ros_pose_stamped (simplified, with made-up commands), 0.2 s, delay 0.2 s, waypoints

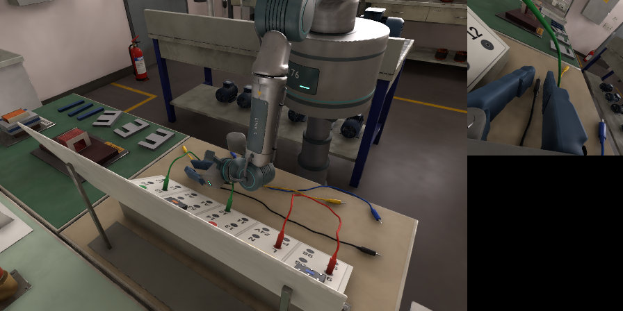R 584 -37 842, 22 -92 -33, -95 -28 14, 20. Camera 917 609 1418, -48 -64 -60, -78 62 -4
pose: {position: {x: 0.5845, y: -0.0371, z: 0.8421}, orientation: {x: 0.677, y: -0.457, z: 0.423, w: 0.392}}
gripper: {position: 0.0196}

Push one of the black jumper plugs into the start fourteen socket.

pose: {position: {x: 0.5856, y: -0.0431, z: 0.8206}, orientation: {x: 0.678, y: -0.461, z: 0.424, w: 0.385}}
